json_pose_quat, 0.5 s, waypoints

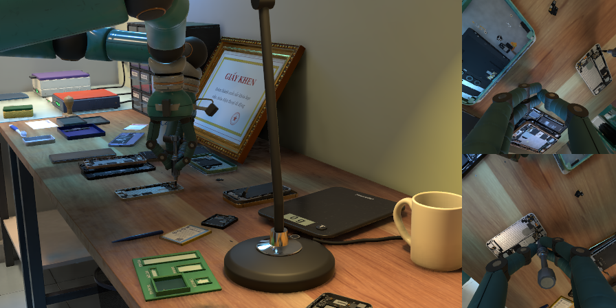R 511 -93 63, 1 0 -100, 86 -51 1, 3, tips 0 -9 145, 12 9 146, -12 13 145. L 563 42 38, -28 -12 -95, -70 -65 29, 0, tips 0 6 145, 12 -4 146, -12 -3 146. Base. Camera 71 -1256 391, 43 87 -25, 90 -45 -2
{"right": {"position": [0.511, -0.093, 0.063], "rotation": [0.004, 0.869, 0.495, 0.004], "gripper": 0.003, "thumb": [0.000, -0.009, 0.145], "index": [0.012, 0.009, 0.146], "middle": [-0.012, 0.013, 0.145]}, "left": {"position": [0.563, 0.042, 0.038], "rotation": [0.113, 0.903, -0.401, -0.104], "gripper": 0.000, "thumb": [0.000, 0.006, 0.145], "index": [0.012, -0.004, 0.146], "middle": [-0.012, -0.003, 0.146]}, "base": [0.000, 0.000, 0.000]}

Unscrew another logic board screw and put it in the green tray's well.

{"right": {"position": [0.508, -0.096, 0.061], "rotation": [0.005, 0.591, 0.806, -0.001], "gripper": 0.000, "thumb": [0.000, 0.011, 0.134], "index": [0.012, -0.002, 0.141], "middle": [-0.012, -0.008, 0.136]}, "left": {"thumb": [0.000, 0.004, 0.143], "index": [0.012, -0.002, 0.145], "middle": [-0.012, -0.002, 0.145]}}
